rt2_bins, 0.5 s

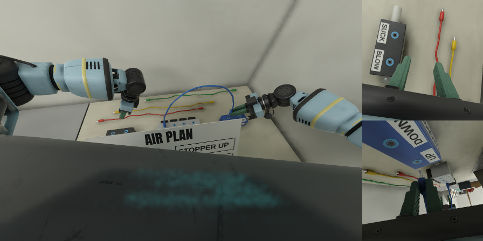R 498 -216 94, 1 78 -63, -100 2 1, 12. L 427 321 118, -7 54 -84, 98 21 5, 40. Base. Head 6 55. Camera 95 7 573, 56 6 -82, 10 -100 0

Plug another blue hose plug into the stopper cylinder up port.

0 128 127 125 135 122 124 255 128 128 128 128 128 128 162 128 128 128 128 128
